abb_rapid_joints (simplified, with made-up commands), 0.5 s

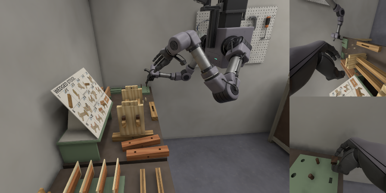R joints 20 14 80 -25 -86 106, 552 -488 873, 40 -5 -92, -21 -98 -4, 18, tips 15 24 125, 22 69 125, 5 44 74, -11 40 66, -27 38 59. L joints 40 45 117 97 -94 -78, 525 277 1204, 67 -25 -70, 35 94 0, 46, tips 15 -16 124, 23 -77 125, 5 -77 125, -14 -78 122, -35 -78 109. Torso joints 624. Base. Camera 619 1123 1416, -2 -91 -40, -100 4 -5
T_ROB_R: MoveAbsJ [20.2,13.8,80.4,-24.9,-85.9,105.9], v10, fine, tool0;
T_ROB_R: g_MoveTo 17.8;
T_ROB_R: Set_thumb [14.7,23.7,124.7];
T_ROB_R: Set_index [22.5,69.5,125.3];
T_ROB_R: Set_middle [5.0,43.5,74.0];
T_ROB_R: Set_ring [-11.3,39.8,66.0];
T_ROB_R: Set_little [-27.1,37.8,59.1];
T_ROB_L: MoveAbsJ [40.5,44.7,116.6,97.4,-94.0,-77.8], v10, fine, tool0;
T_ROB_L: g_MoveTo 46.3;
T_ROB_L: Set_thumb [14.8,-16.0,124.3];
T_ROB_L: Set_index [23.2,-77.2,125.5];
T_ROB_L: Set_middle [5.0,-77.4,125.2];
T_ROB_L: Set_ring [-13.5,-77.8,121.6];
T_ROB_L: Set_little [-34.5,-77.8,109.2];
Set_torso [624.2];
Set_base [0.0,0.0,0.0];

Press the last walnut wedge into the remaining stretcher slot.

T_ROB_R: MoveAbsJ [18.9,15.0,89.4,-24.6,-92.2,99.9], v100, fine, tool0;
T_ROB_R: g_MoveTo 23.0;
T_ROB_R: Set_thumb [14.7,19.9,124.8];
T_ROB_R: Set_index [22.4,72.9,126.0];
T_ROB_R: Set_middle [5.0,43.5,73.6];
T_ROB_R: Set_ring [-11.3,39.9,66.2];
T_ROB_R: Set_little [-27.3,37.7,59.1];
T_ROB_L: MoveAbsJ [40.5,44.6,116.6,97.4,-94.1,-77.8], v10, fine, tool0;
T_ROB_L: g_MoveTo 46.2;
T_ROB_L: Set_thumb [14.9,-15.9,124.3];
T_ROB_L: Set_index [23.3,-77.0,125.5];
T_ROB_L: Set_middle [5.0,-77.7,124.9];
T_ROB_L: Set_ring [-13.3,-77.8,121.7];
T_ROB_L: Set_little [-34.2,-77.3,109.6];
Set_base [0.2,-0.1,0.0];
